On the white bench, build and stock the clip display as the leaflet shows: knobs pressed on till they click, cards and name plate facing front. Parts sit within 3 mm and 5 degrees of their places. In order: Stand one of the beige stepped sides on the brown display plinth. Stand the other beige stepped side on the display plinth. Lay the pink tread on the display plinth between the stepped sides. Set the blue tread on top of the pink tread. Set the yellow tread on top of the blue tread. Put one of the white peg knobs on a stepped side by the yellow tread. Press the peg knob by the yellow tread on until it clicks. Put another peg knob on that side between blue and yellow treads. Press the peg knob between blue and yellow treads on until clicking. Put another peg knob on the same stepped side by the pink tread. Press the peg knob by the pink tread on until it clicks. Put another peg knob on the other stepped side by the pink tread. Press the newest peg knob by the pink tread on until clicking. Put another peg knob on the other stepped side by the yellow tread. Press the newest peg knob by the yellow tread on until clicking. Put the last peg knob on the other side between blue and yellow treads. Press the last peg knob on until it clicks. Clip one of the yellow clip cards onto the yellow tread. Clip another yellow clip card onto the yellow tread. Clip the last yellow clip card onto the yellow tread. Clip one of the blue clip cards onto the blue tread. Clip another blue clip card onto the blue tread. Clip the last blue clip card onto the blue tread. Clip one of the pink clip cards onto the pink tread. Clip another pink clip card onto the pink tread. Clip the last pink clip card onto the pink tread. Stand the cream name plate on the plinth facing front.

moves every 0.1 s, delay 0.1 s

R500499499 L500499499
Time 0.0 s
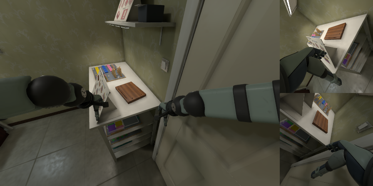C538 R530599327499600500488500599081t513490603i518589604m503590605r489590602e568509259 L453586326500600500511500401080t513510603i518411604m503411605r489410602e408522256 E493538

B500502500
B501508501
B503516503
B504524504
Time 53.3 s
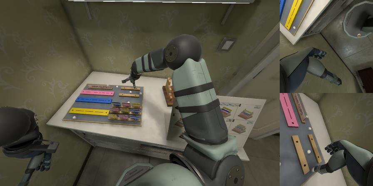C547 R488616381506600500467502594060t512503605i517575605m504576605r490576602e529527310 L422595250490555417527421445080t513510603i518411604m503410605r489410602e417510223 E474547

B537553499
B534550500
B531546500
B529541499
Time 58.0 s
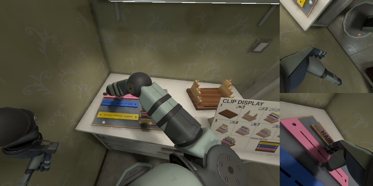C547 R461644376499600500507500600042t514513605i518567606m503568606r490576602e501556311 L422595250490555417527421445080t513510603i518411604m503410605r489410602e417510223 E474547

Rt501507500m501492500
Rt501508499i500492499m500492499
Rm500491498
Rm500492498
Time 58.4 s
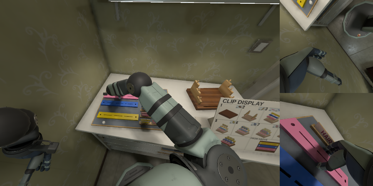C547 R461644376499600500507500600040t515511605i519564606m503564607r490576602e501556311 L422595250490555417527421445080t513510603i518411604m503410605r489410602e417510223 E474547

Rt500510499i500495500m500494499
hold
hold
R501492500
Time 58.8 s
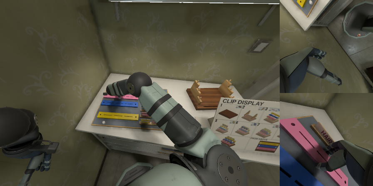C547 R461644376499600500507500600040t515511605i519563606m503563607r490576602e501556311 L422595250490555417527421445080t513510603i518411604m503410605r489410602e417510223 E474547

R501484500
R502479500
R502478499
R502481499
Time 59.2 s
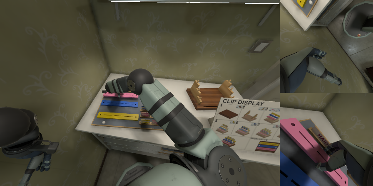C547 R462636376499600500507500600040t515511605i519563606m503563607r490576602e502550310 L422595250490555417527421445080t513510603i518411604m503410605r489410602e417510223 E474547

R501486499
R501493499
hold
hold
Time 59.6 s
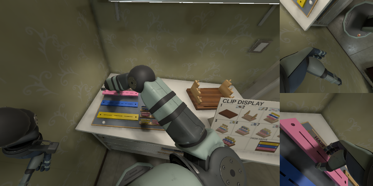C547 R462633376499600500507500600040t515511605i519563606m503563607r490576602e503548309 L422595250490555417527421445080t513510603i518411604m503410605r489410602e417510223 E474547

hold
R512492500500499500500
R524485501500498500500
R534479502500496500500
R541476502500495500500
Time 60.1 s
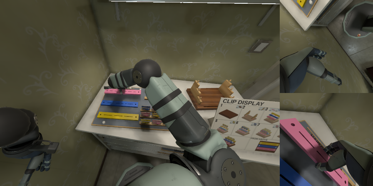C547 R471628377499600500504500600040t515511605i519563606m503563607r490576602e510540310 L422595250490555417527421445080t513510603i518411604m503410605r489410602e417510223 E474547

R543474503500495500500
R544474503500495500500
R540476502500496500500
R536478501500496500500
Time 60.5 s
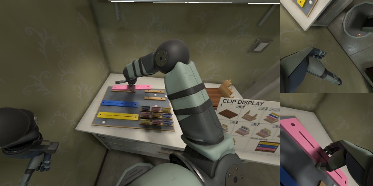C547 R489617378499600501497499600040t515511605i519563606m503563607r490576602e526527309 L422595250490555417527421445080t513510603i518411604m503410605r489410602e416510223 E474547

R526483501500497500500
R517489501500498500500
R509494500
hold
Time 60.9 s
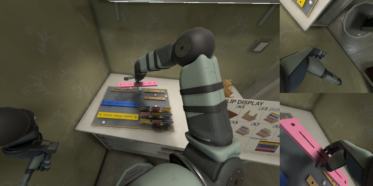C547 R497612379499600501493499600040t515511605i519563606m503563607r490576602e534523308 L421595250490555417527421445080t513510603i518411604m503410605r489410602e416510223 E474547

hold
hold
B500499500
B497495498
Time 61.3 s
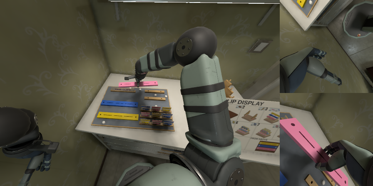C547 R497612379499600501493499600040t515511605i519563606m503563607r490576602e534523308 L422595250490555417527421445080t513510603i518411604m503410605r489410602e417510223 E474547

B492487495
B487477492
B482467489
B477460486
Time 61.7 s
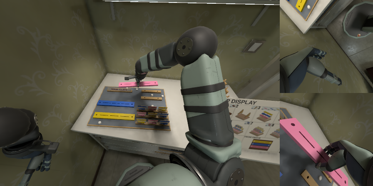C547 R498612379499600501493499600040t515511605i519563606m503563607r490576602e536523308 L423595250490555417527421445080t513510603i518411604m503410605r489410602e418510223 E474547

B472453484
B470448482
B468445481
B468445481
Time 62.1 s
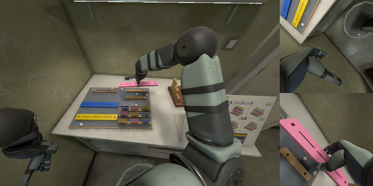C547 R497612379499600501493499600040t515511605i519563606m503563607r490576602e534523308 L422595250490555417527421445080t513510603i518411604m503410605r489410602e416510223 E474547

B468445480
B468445480
B470449482
B474455485
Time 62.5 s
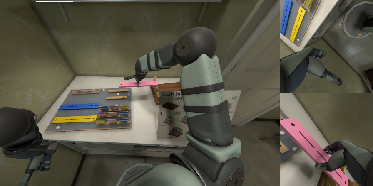C548 R497612379499600501493499600040t515511605i519563606m503563607r490576602e533523308 L421595250490555417527421445080t513510603i518411604m503410605r489410602e416510223 E474547

B478462487
B482469489
B487477492
B493486495
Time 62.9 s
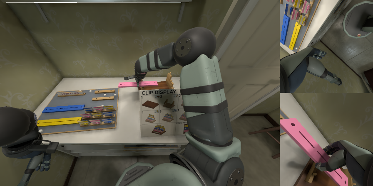C547 R496612379498600501493499600040t515511605i519563606m503563607r490576602e533523308 L421595250490555417527421445080t513510603i518411604m503410605r489410602e415510224 E474547

hold
hold
hold
hold
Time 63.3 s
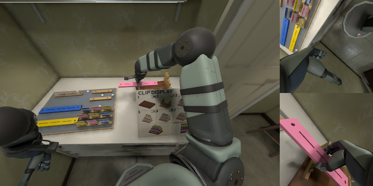C548 R497612379499600501493499600040t515511605i519563606m503563607r490576602e534523308 L421595250490555417527421445080t513510603i518411604m503410605r489410602e417510223 E474547

hold
hold
hold
hold
